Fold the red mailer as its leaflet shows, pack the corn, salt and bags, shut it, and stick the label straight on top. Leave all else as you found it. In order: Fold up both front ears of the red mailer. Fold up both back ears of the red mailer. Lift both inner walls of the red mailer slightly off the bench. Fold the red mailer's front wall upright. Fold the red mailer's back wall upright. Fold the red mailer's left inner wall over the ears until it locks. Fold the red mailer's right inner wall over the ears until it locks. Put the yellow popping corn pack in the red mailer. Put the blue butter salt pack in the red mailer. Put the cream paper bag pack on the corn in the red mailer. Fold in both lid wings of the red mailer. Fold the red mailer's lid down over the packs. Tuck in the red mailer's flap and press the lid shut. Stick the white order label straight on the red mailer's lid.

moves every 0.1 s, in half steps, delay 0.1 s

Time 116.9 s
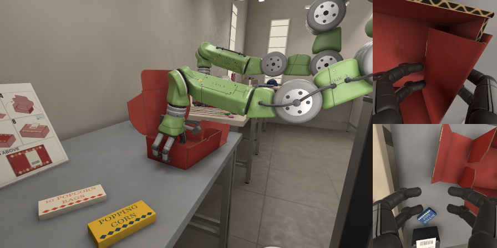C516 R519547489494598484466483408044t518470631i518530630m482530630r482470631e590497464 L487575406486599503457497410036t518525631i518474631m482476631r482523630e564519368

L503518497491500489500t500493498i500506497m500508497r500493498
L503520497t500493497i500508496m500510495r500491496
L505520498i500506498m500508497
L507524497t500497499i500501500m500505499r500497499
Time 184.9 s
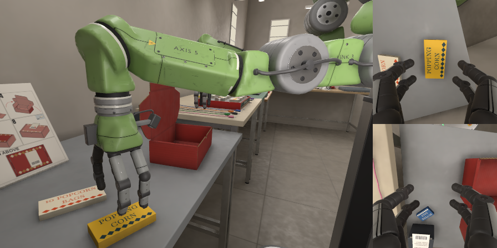C516 R521542482500600500471500404069t519454647i518539647m482537647r482461647e592498458 L471560332501600501566500425078t518550647i518456647m482458647r482541647e547501344

Rt500508500i500488500m500488500r500512500 Li500493500r500509500
Rt500511500i500489500m500495500r500512500 L501498502t500499500
Rt500512500i500494500m500495500r500506500
Rt500512500i500496500m500497500r500505500
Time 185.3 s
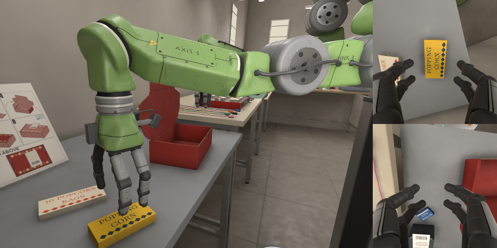C516 R521542482500600500471500404043t519466647i518525647m482525647r482474647e592498458 L471559332500600500566500425082t518550647i518451647m482451647r482549647e547502344

Rt500502499i500495499m500495499r500505499
Rt500510497i500482494m500481494r500519494
Rt500504500i500499500m500499500r500501500 L503506501
Rt500507499i500493498m500493498r500507498 L502536499
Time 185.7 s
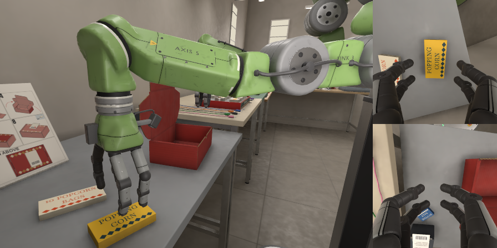C516 R521542482500600500471500404022t519476645i518514644m482514644r482486644e592498458 L471560332500600500566500425082t518549647i518451647m482451647r482549647e547502344

Rt500500501i500509502m500509502r500491502e496510502 L504560498e497512499
Rm500506502 L504562498
Rt500499501i500507502 L503550501
Rm500503501r500497501 L503536501
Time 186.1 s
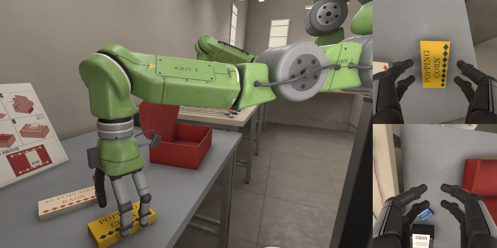C516 R521542482500600500471500404026t519478646i518521646m482521647r482479646e591499458 L471572332500600500566500425082t518549647i518451647m482451647r482549647e547505344

L503522501
L503510501
hold
hold
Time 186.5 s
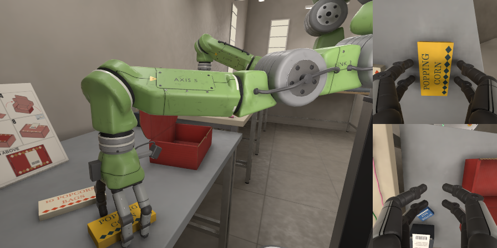C516 R521542482500600500471500404028t519478646i518522647m482522647r482478647e591499458 L471576332500600500566500425082t518549647i518451647m482451647r482549647e547507344

Lt500495500i500503500m500504500r500496500
Lt500489500i500509500m500509500r500490500
Lt500488500i500511500m500512500r500488500
Lt500491500i500511500m500512500r500488500
Lt500491500i500511500m500511500r500490500
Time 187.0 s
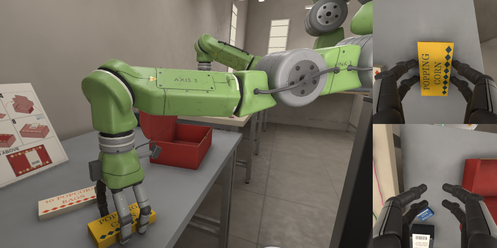C516 R521542482500600500471500404028t519478646i518522647m482522647r482478647e591499458 L471576332500600500566500425063t518539647i518459647m482460647r482539647e547507344

Lt500496499i500506499m500505499r500494499
Lt500493498i500510498m500510498r500490498
Lt500490498i500515497m500515497r500484497
Li500514497r500485497
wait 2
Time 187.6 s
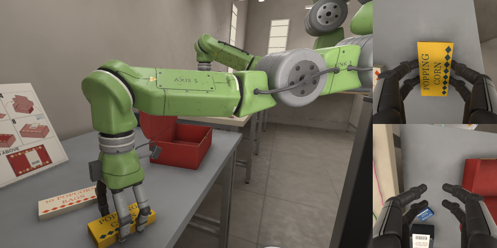C516 R521542482500600500471500404028t519478646i518522647m482522647r482478647e591499458 L471576332500600500566500425053t518534646i518465646m482465646r482534646e547507344

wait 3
L502496499
hold
hold
L503468501
L507440506
L525436531500494500500
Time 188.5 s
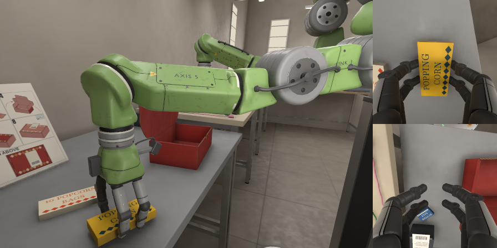C516 R521542482500600500471500404028t519478646i518522647m482522647r482478647e591499458 L471571332500600500566500425053t518534646i518465646m482465646r482534646e548506344

L548448558500486500500
L560456576500482500500
L566460584499482498500
L569460585499482498500
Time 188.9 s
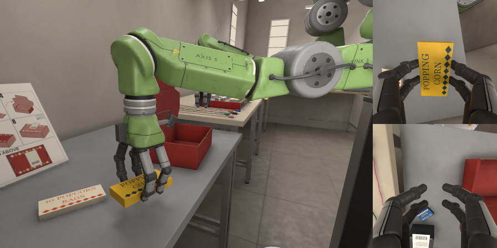C516 R521542482500600500471500404028t519478646i518522647m482522647r482478647e591499458 L481561344499600500573500432053t518534646i518465646m482465646r482534646e557503348

L567462586501480497500
L552472593502480499500
L536482600502482499500
L524492608501482497500
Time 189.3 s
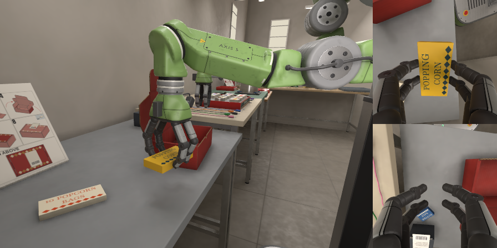C516 R521542482500600500471500404028t519478646i518522647m482522647r482478647e591499458 L493554363499600499582501443053t518534646i518465646m482465646r482534646e569500354

L513498612501480497500
L509498614502480499500
L509498614502480499500
L508498612503482501500
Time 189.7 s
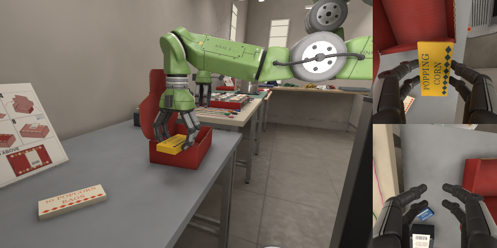C516 R521542482500600500471500404028t519478646i518522647m482522647r482478647e591499458 L495553387500600499589500455053t518534646i518465646m482465646r482534646e568497361

L508498612503482501500
L508498612503482501500
L508504606502482499500
L505534566502488499500
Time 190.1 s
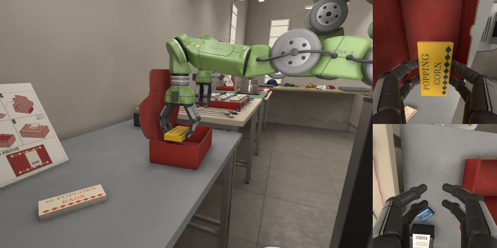C516 R521542482500600500471500404028t519478646i518522647m482522647r482478647e591499458 L497554414500600499595499469053t518534646i518465646m482465646r482534646e562493374

L503564523
L502582499
L502580495
L500560496
